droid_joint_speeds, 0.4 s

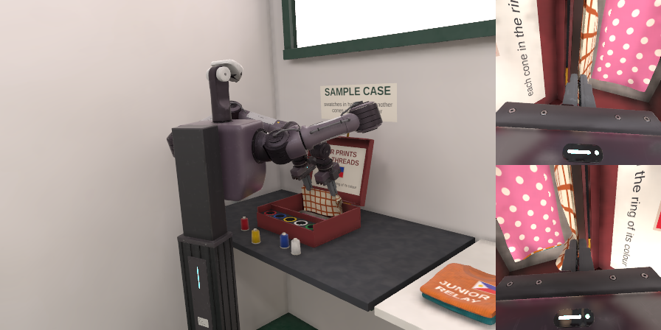R joints 129 63 -132 132 -72 -12 85, 425 -282 145, 32 -12 -94, 88 -34 35, 2. L joints 110 -9 -109 86 -64 1 75, 475 -149 144, 32 -12 -94, -88 34 -34, 2. Torso joints 707. Base. Camera -1180 -888 653, 82 53 -21, 52 -85 -8

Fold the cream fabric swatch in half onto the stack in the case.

[-0.14, 0.00, 0.00, 0.10, 0.03, -0.16, 0.10, 1.00, -0.06, 0.03, -0.03, 0.15, 0.02, -0.12, 0.09, 0.95, 0.001, 0.000, 0.000, 0.000]
